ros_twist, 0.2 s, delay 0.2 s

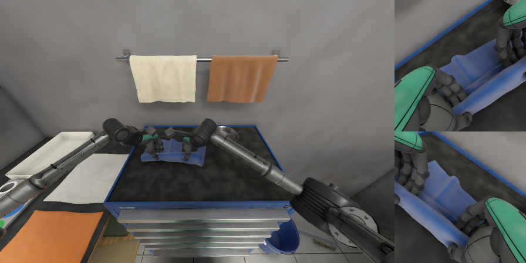R 489 49 143, -12 21 -97, 98 18 -8, 21, tips 17 29 124, 21 66 125, 4 65 125, -13 61 122, -28 63 109. L 495 169 147, -11 -21 -97, -98 18 7, 16, tips 15 -30 125, 21 -62 125, 5 -61 124, -12 -59 121, -27 -61 109. Base. Head 0 36. Camera 99 -1 579, 79 0 -61, 0 -100 0

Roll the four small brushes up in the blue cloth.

right_twist: {linear: {x: 0.016, y: -0.002, z: 0.001}, angular: {x: -0.04, y: 0.34, z: 0.04}}
right_gripper: {position: 0.005}
right_thumb: {thumb_x: 0.000, thumb_y: 0.000, thumb_z: 0.000}
right_index: {index_x: 0.000, index_y: 0.000, index_z: 0.000}
right_middle: {middle_x: 0.000, middle_y: 0.000, middle_z: 0.000}
right_ring: {ring_x: 0.000, ring_y: 0.000, ring_z: 0.000}
right_little: {little_x: 0.000, little_y: 0.000, little_z: 0.000}
left_twist: {linear: {x: 0.012, y: 0.004, z: 0.002}, angular: {x: 0.00, y: 0.34, z: 0.00}}
left_gripper: {position: 0.001}
left_thumb: {thumb_x: 0.000, thumb_y: 0.000, thumb_z: 0.000}
left_index: {index_x: 0.000, index_y: 0.000, index_z: 0.000}
left_middle: {middle_x: 0.000, middle_y: 0.000, middle_z: 0.000}
left_ring: {ring_x: 0.000, ring_y: 0.000, ring_z: 0.000}
left_little: {little_x: 0.000, little_y: 0.000, little_z: 0.000}
cmd_vel: {linear: {x: 0.000, y: 0.000}, angular: {z: 0.00}}
head: {pan: 0.00, tilt: 0.00}
